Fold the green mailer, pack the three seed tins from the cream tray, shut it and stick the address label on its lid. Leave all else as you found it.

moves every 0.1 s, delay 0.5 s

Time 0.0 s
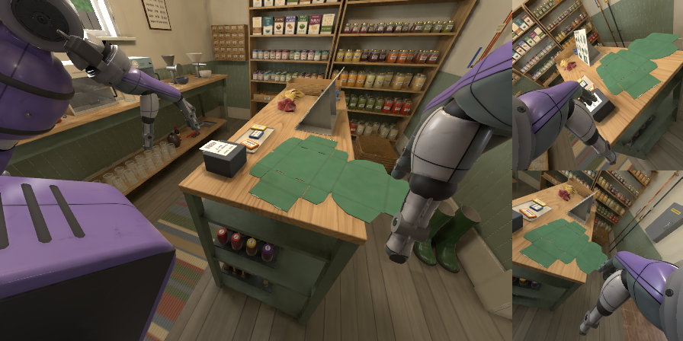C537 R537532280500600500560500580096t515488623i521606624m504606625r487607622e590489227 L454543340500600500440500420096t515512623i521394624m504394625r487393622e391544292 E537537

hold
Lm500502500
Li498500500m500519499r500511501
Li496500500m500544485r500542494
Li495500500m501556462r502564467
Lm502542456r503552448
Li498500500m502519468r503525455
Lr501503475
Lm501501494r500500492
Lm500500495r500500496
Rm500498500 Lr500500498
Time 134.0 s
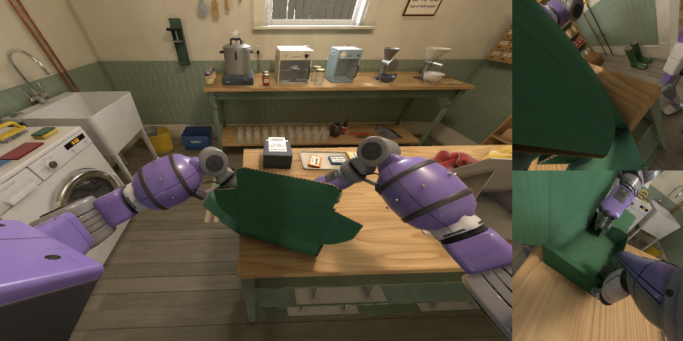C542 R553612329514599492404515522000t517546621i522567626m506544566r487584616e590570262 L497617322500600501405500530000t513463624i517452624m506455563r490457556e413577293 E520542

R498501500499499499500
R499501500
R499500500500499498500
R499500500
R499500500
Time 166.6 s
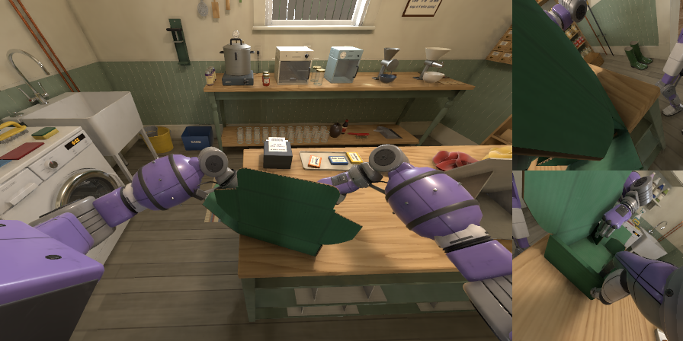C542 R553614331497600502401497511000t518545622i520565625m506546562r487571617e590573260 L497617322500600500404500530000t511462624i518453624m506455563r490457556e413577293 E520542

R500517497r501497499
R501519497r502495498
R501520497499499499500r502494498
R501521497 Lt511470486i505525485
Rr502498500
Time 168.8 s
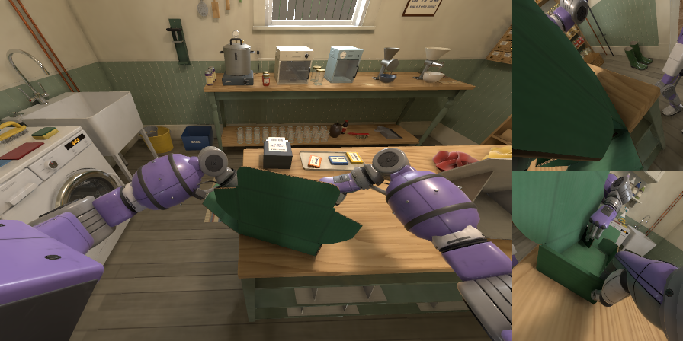C542 R551614331485599492404488525000t515541623i516559624m506546562r490540564e589574260 L497616322500600500405500530000t511462624i517453624m506455563r490457556e413577293 E520542

R498511501499501501500r500501497e500500500
R498511500505501499500e505505491
R498512498511501496500
R498512496515500495500r500501498
R498513496515500495500
R499514497509500497500
R499516498
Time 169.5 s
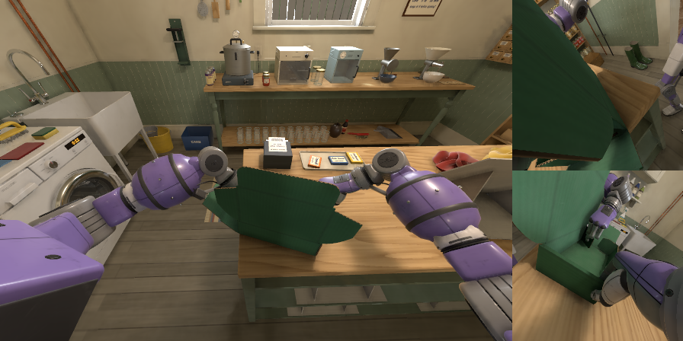C542 R551614331486599494404487525000t515540623i516559623m506546562r490541558e589574260 L497617322500600500405500530000t511462624i517453624m506455563r490457556e413577293 E520542

R499518499
R499520499
hold
hold
hold
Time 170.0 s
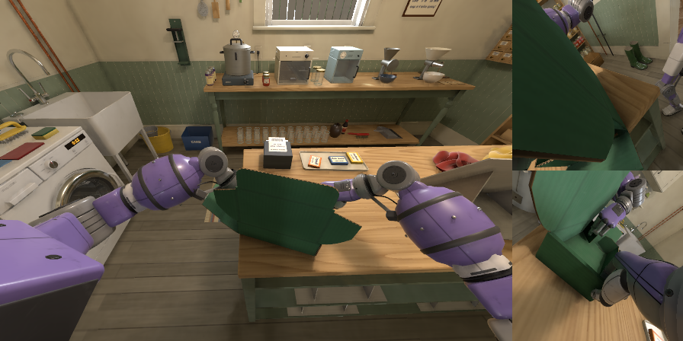C542 R551615331493598517403489522000t516542623i516560624m506546562r490542556e595578250 L497617322500600500405500530000t511462624i518453624m506455563r490457556e413577293 E520542

Lt506484495i502513494
Lt500499500i500501500
Lt500501500i499499500
Lt500502500i499499500
Lt501501499i500498499
Lt501501500i500497500
Lt503507500i498486500m500501504r500501504
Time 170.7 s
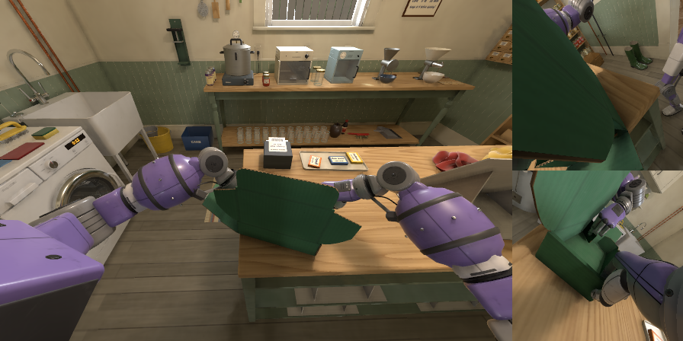C542 R551615331492598518403488522000t516542623i516560624m506546562r490542556e595579250 L497617322500600500405500530000t511462624i518453624m506455563r490457556e413577294 E520542

Lt505514500i498481501m500500503r500501505
Lt506521499i498478501m500501507r500501505
Lt505520499i499485501r500501505
Lt503514499m500499504r500501505
Lt500501500i500497500m500500504r500501504
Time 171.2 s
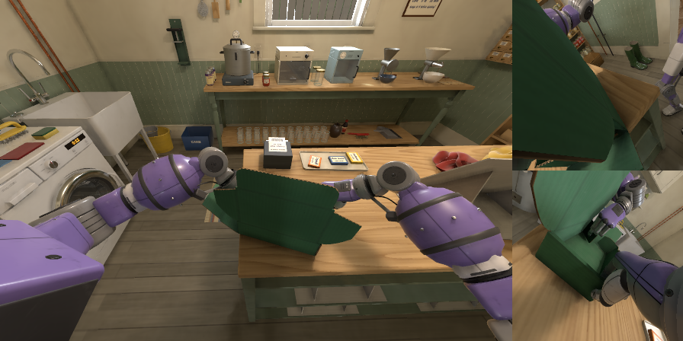C542 R551615331492598518403488522000t516542623i516560624m506546562r490542556e595578250 L497617322500600500405500530000t510466624i518450624m506455563r490457556e413577293 E520542

Lt499495501
Lt498493501m500501503
L501490503t499494501r500500501
L501470504
L502456506t500496500
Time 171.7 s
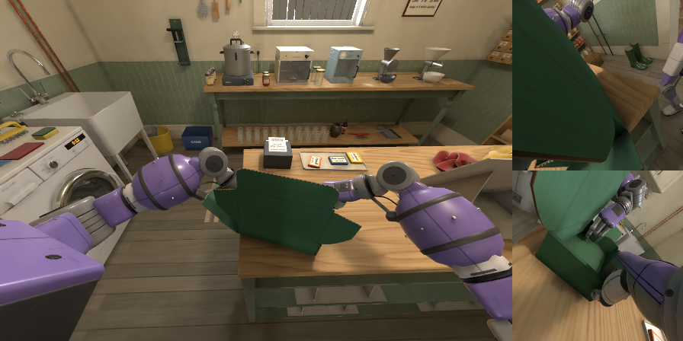C542 R551615331492598518403488522000t516542623i516560624m506546562r490542556e595578250 L497617322500600500405500530035t517491623i515425625m506456571r490459564e413577293 E520542

L503453508
L510465513t500499500
L523484523
L533498529
L535502531
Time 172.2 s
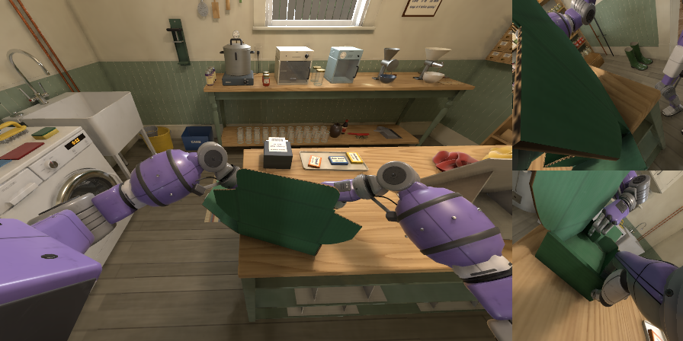C542 R551615331492598518403488522000t516542623i516560624m506546562r490542556e595578250 L497611322500600501405500530028t515484624i515425625m506457574r490459566e414575295 E520542

L534502531
L535502531
L534506529501499500500
L531513528
L523525521
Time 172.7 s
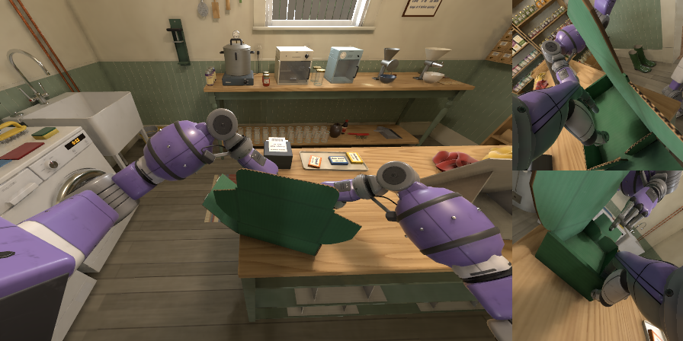C542 R551615331492598518403488522000t516542623i516560624m506546562r490542556e595578250 L506596331500600500405500530026t515482624i515425625m506457574r490459566e425571305 E520542

L511537511
L503536503
L499518499
L498506497
L498502496
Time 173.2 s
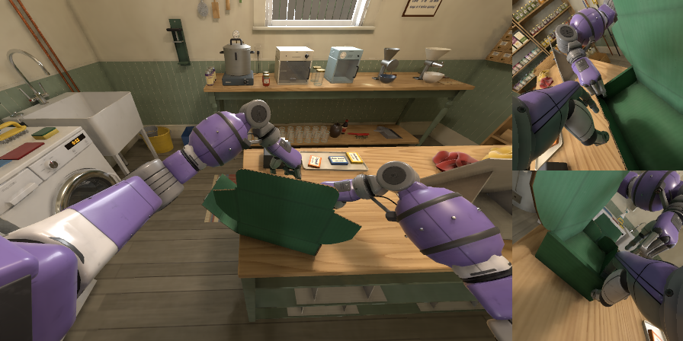C542 R551615331492598518403488522000t516542623i516560624m506546562r490542556e595578250 L524598346500600500404500529026t515482624i515425625m506457574r490459566e447569313 E520542

L498502496
L498502496
L499502496
L499502495
L499502496
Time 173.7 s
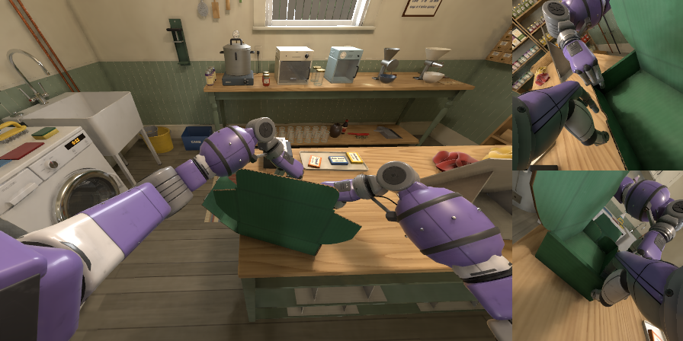C542 R551615331492598518403488522000t516542623i516560624m506546562r490542556e595579250 L526610347500600501404500529026t515482624i515425625m506457574r490459566e449573310 E520542

hold
hold
hold
R500521499t503525489i503480492r500501500 L500502501i500499501
R501522499t503522491i503483493
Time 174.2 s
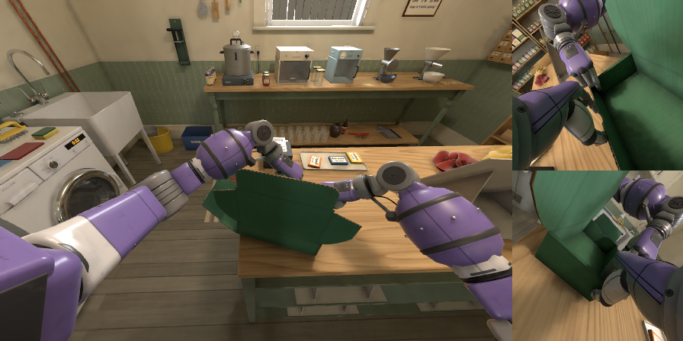C542 R551615331492598518403488522000t516542623i516560624m506546562r490542556e595579250 L525610344500600501404500529027t515482624i515425625m506457574r490459566e447574309 E520542

R501523499t502519492i502485494
R501524499t502518493i502487495 Li501499500
Rt502517493i502488495
Rt502516494i502489496
hold
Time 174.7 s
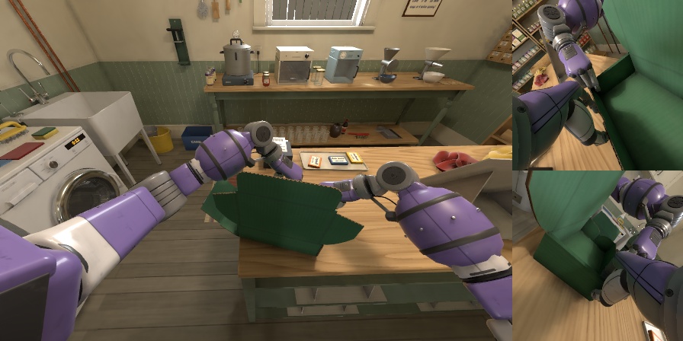C542 R551615331492598518403488522000t515542623i516560624m506546562r490542556e595579250 L525610344500600501404500529026t515482624i515425625m506457574r490459566e447575309 E520542

R501524498t501516494i501490497
Rt501515494 Li501499499
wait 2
Ri502491497
Rt502519493i502488496
R502524498t503526488i503480492 Li500498501
R503524498t503527487i503479491
Rt503528487
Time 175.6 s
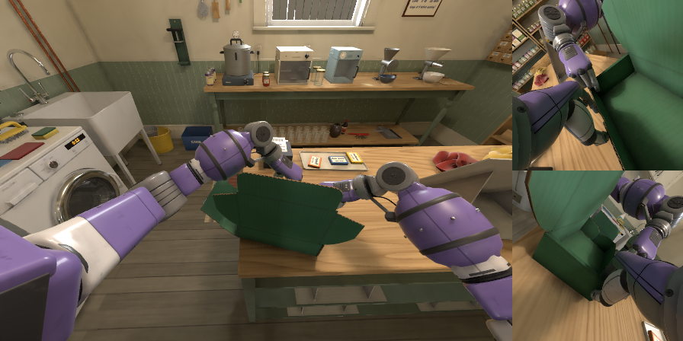C542 R551615331492598518403488522000t515541623i516560623m506546561r490543556e595579250 L525610344500600500404500529026t515482625i515425625m506457574r490459566e447575309 E520542

R504524498
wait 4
Li501500500
hold
hold
R503523498t503523489i503482492 L497477504499500499500t500505500i501494500
R503522498t502521491i502485494 L489454506499499497500t500506500i501492500
R502520498t502519492i502486495 L470456507499497492500i500493500e467488501
R501519498t502518493i502487496 L451472506497495487500i499498500e448498489
R500518498t502517493i502488496 L442483505496494484500i499501500
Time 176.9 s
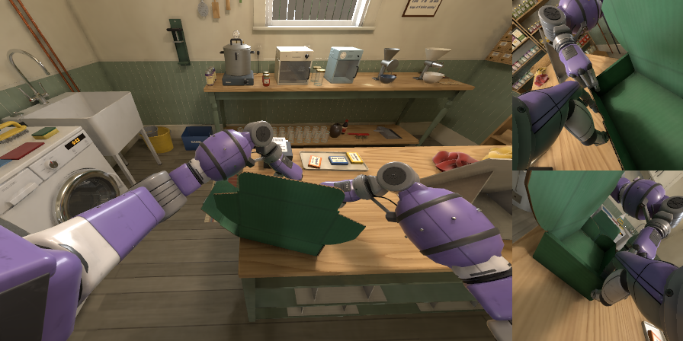C542 R551615331492598519403488522000t515542623i516560623m506546561r490543556e595579250 L525610344500600500404500529027t515482625i515424625m506457574r490459566e447575309 E520542

R501517498t502516493i502489496 L438487505496494483500
Rt502516494 L438490504496494484500
Rt502515494i502490496 L437490504495494484500i500501500
Ri502490497 L438491505496494484500
L438494506497493486500
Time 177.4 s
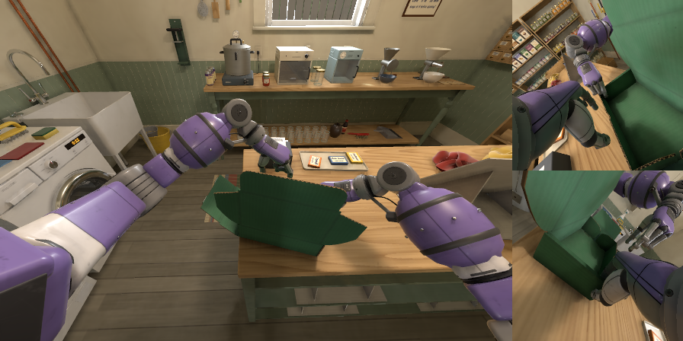C542 R551615331492598518403488522000t515541623i516560624m506546561r490543556e595579250 L512593345512599499404512524036t515488625i515416625m506457574r490459566e433571309 E520542

L440503508498493494500
Ri501490497 L444515510498493501500
L457534509499495504500
L473546507500497504500e498505493
L487535504
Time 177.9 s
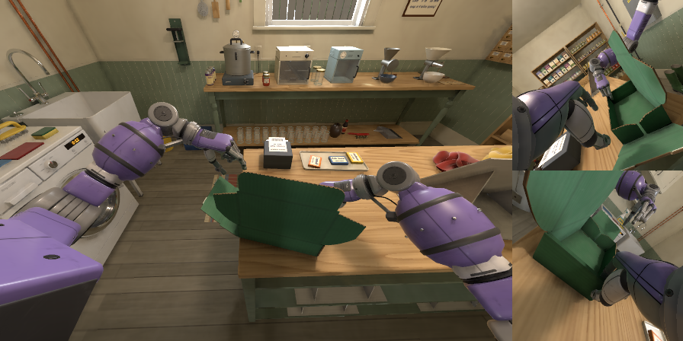C542 R551615331492598518403488522000t515541623i516560623m506546561r490543556e595579250 L479585346543590496410543512036t515488624i515418625m506457574r490459566e407571292 E520542

hold
L500503502500500502500
hold
hold
hold
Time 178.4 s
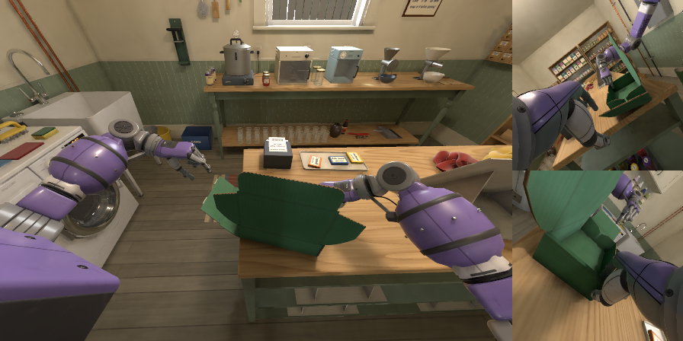C542 R551615331492598518403488522000t515541623i516560624m506546561r490543556e595579250 L454597350545589499411545502036t515488624i515418625m506457574r490459566e398570283 E520542

hold
L501501502
hold
L501502502
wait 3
L507509498500500499500
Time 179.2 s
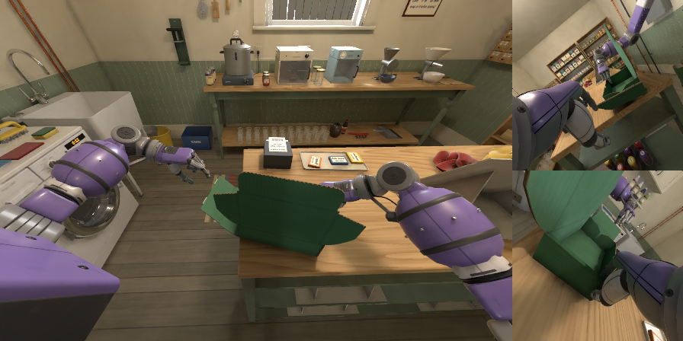C542 R551615331492598518403488522000t515541623i516560624m506546561r490543556e595579250 L453600350544590500410544502036t515488624i515418625m506457574r490459566e399571283 E520542

L514517495500500498500
L517521493499500497500
L517519493499500497500
L519509495500501496500
L521498496499503494500
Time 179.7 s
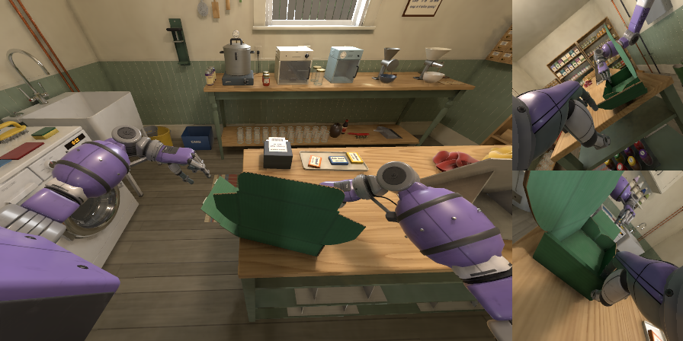C542 R551615331492598518403488522000t515541623i516560624m506546561r490543556e595579250 L453600350544590500410544502036t515488624i515418625m506457574r490459566e399571283 E520542

L521491497499504493500
L521488498498504493500
L523489498498505493500
L524491498498505493500
L524494497497505492500
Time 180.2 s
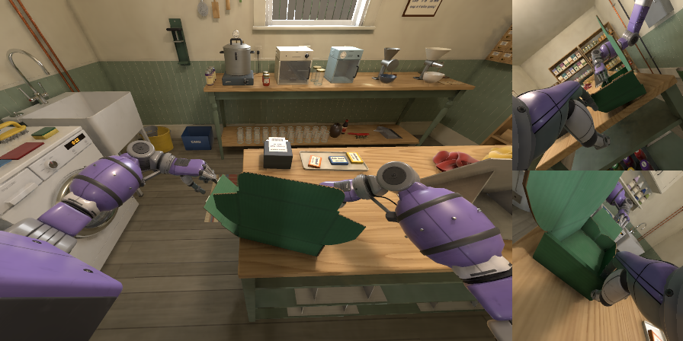C542 R551615331492598518403488522000t515541623i516560624m506546561r490543556e595579250 L463608346550587499413550503036t515488624i515418625m506457574r490459566e402577281 E520542

L524496497497505492500
L525501497497505493500i500499500e515507507
L526505497498505494500
L524509497498504495500
L524511497498503496500
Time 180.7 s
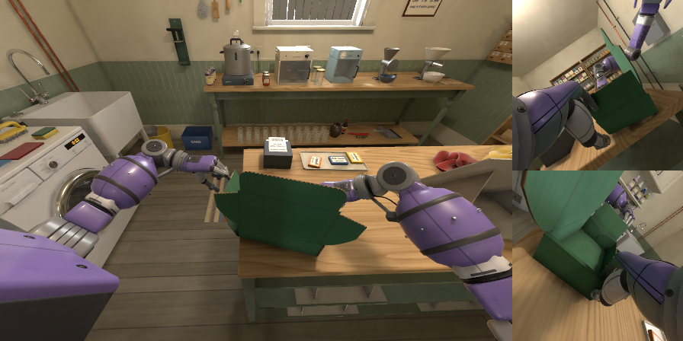C542 R551615331492598518403488522000t515541623i516560624m506546561r490543556e595579250 L475601344561579491421561508036t515488624i515419625m506457574r490459566e408581284 E520542

L525513497499502497500
L523513498500502499500i500497500
L515510500
Li500498500
L501502501
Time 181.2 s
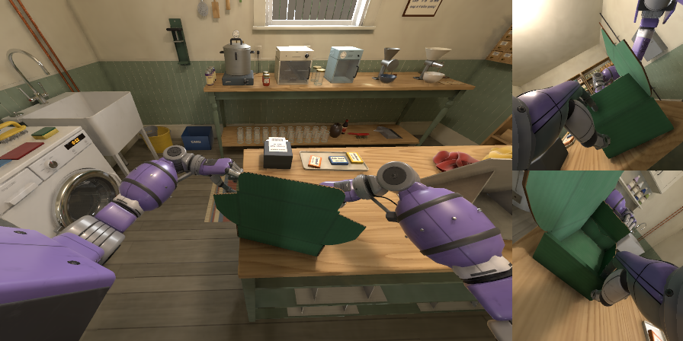C542 R551615331492598518403488522000t515541623i516560624m506546561r490543556e595579250 L489603341569570482430571512035t515488624i515419625m506457574r490459566e417586287 E520542

hold
hold
L501502501500500501500t500497500i500502500
L500503502500500502500t500495500i500505500
L499504502500500502500
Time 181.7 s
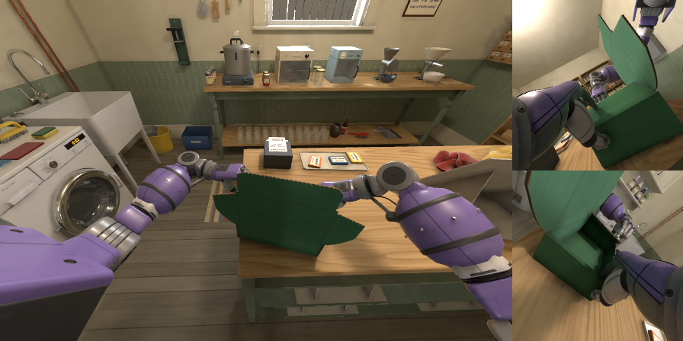C542 R551615331492598518403488522000t515541623i516560624m506547561r490543556e595579250 L496606340570569480432572513037t515488625i515417625m506457574r490459566e423589289 E520542

L499504502500500502500t500496500
L499504501500500502500t500496500i500505500
L499504501500500503500
L501504501501500508500t500497500i500501500
L502504502503500513500t500496500
L502504502503500515500
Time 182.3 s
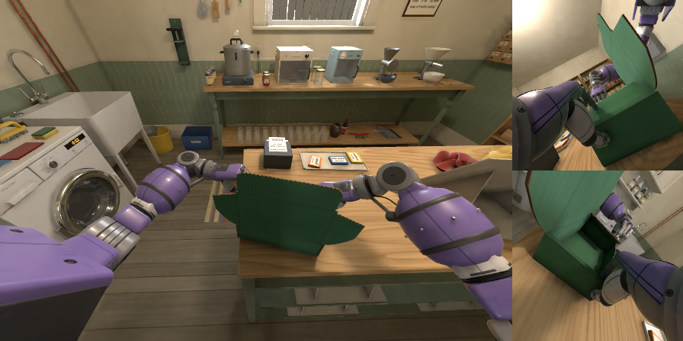C542 R551615331492598518403488522000t515541623i516560624m506547561r490543556e595579250 L496607340569570480431571513033t515485625i515417625m506457574r490459566e423589289 E520542

L502504501503500515500t500496500i501501500
L502504501503500515500t500496500i501501500
L502504501503499516500t500496500
L502504501503499515500t500496500i500501500
L502503501503500515500t500496500
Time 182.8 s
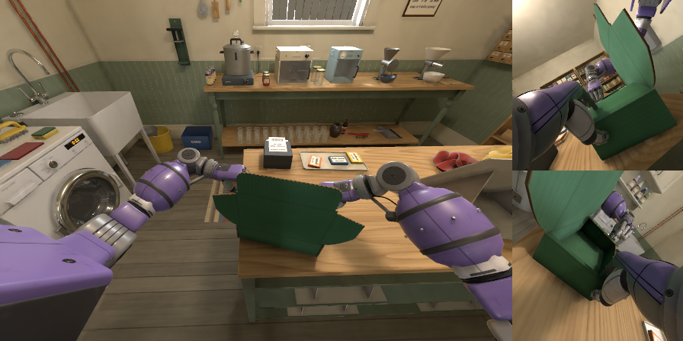C542 R551615331492598518403488522000t515541623i516560624m506547561r490543556e595579250 L496609340557580482421560515028t515480625i515416625m506457574r490459566e421586290 E520542

L502503501503500515500t500496500
L502503501502500515500t500496500
L501504501502500515500t500496500
L501504501503500516500t500496500
L503505501503501516500
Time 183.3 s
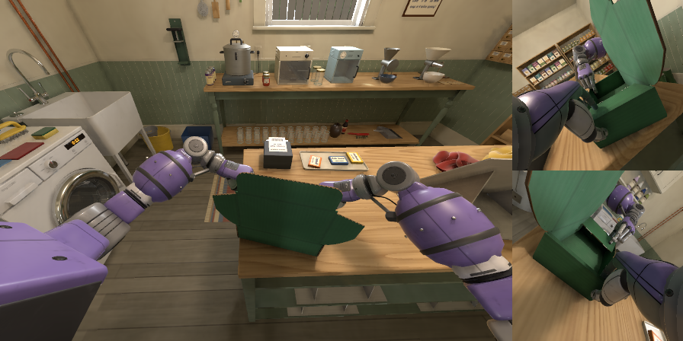C542 R551615331492598518403488522000t515541623i516560624m506547561r490543556e595579250 L495611340535593487409537517024t515475625i515416625m506457574r490459566e419582293 E520542

L503504501502501515500t500496500e508491512
L502503501501500509500t500496500
hold
L501502501t500496500
Lt500495498i500508500
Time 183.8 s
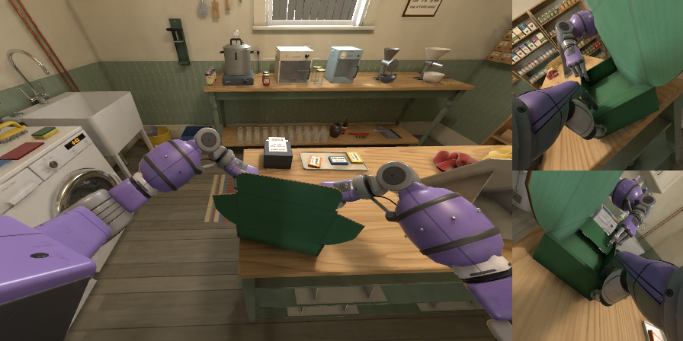C542 R551615331492598518403488522000t515541623i516560624m506547561r490543556e595579250 L495612340504600493402506518017t515468625i515416625m506457574r490459566e422576300 E520542

Lt500494497i500509500m500500498r500500498
Lt501493497i501510500m500500497
Li501508500r500500497
Lt501492498i501508500m500500498
Lt501490497i501508499m500500498r500500498
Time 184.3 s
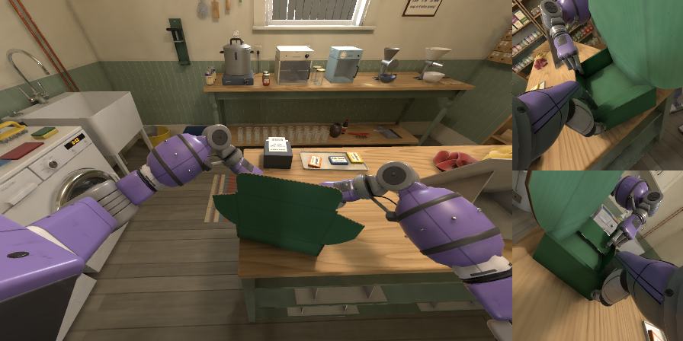C542 R551615331492598518403488522000t515541623i516560624m506547561r490543556e595579250 L495612340494600494402495518014t515465625i515416625m506457574r490459566e422574302 E520542

Lt501489497i501509499
Lt501488496i501510499m500500498r500499498
Lt501487496i501511499
L501501501t501486496i501512499m500500498
Lt501484495i501512499r500500499
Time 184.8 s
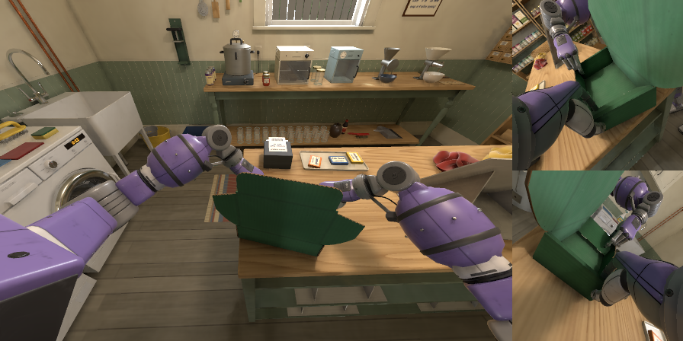C542 R551615331492598518403488522000t515541623i516560624m506547561r490543556e595579250 L495612340494600494402495518011t516464624i515420625m506457571r490459563e423574301 E520542

L501501501t501483494i501513498
Lt502481493i501513497m500499499r500500499
Lt502481493i501513497r500500499
L502501501t502480492m500500499
L502501501t502480492i501511498m500500499r500500499
